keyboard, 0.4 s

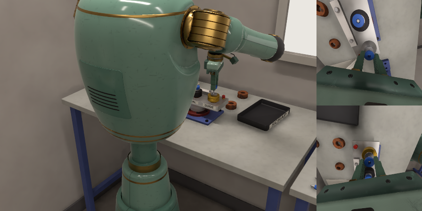R 225 628 1390, 0 100 0, -38 0 -92, 26. L 85 627 1498, 0 100 0, -93 0 -38, 26. Base. Camera 798, -1 46 89, 100 3 0

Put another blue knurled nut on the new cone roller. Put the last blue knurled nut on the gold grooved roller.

R> f6 x26 L> d1 f1 s1 k1 l1 x26
